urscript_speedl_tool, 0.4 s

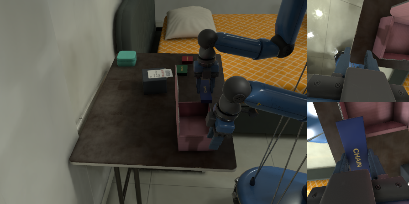R 181 715 1119, 0 100 1, -100 0 5, 44. L 161 691 776, -20 96 17, 3 -17 99, 34. Camera 828, -3 57 82, 100 4 0

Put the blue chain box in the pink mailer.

speedl(in_tool([0.252, 0.032, 0.009, 0.00, 0.00, -0.04]), a=5) # right
rq_move(145) # right
speedl(in_tool([0.000, 0.000, 0.000, 0.00, 0.00, 0.00]), a=5) # left
rq_move(162) # left
